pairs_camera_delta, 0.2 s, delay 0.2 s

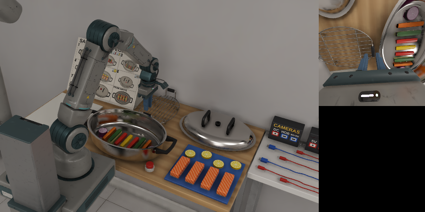R -55 1 1694, -4 83 55, -46 47 -75, 23. Base. Camera 1067, 4 -83 -56

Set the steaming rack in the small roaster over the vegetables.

position x=-2 y=+18 z=+12 | base forward=+0 left=+0 turn_left=+0.0
